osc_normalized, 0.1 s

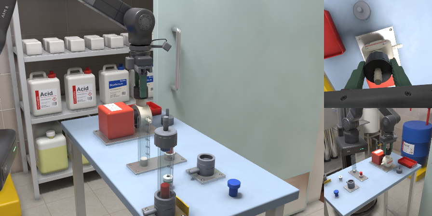R 575 131 139, 0 0 -100, 14 -99 0, 46. Camera 419 -1001 470, 19 93 -32, 98 -19 1

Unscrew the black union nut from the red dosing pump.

[0.000, 0.000, 0.000, 0.000, 0.000, 0.000, -0.05]
